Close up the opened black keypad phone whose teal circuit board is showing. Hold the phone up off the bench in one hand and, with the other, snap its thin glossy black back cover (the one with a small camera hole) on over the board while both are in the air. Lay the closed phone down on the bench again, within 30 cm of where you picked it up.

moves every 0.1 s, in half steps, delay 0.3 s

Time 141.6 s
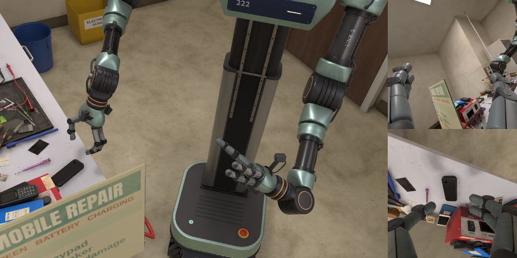C545 R433751472468590470581509442060t500461637i512538638m488538639e459664561 L535688415416449516491543590126t500582641i512419642m488419643e606681472

done
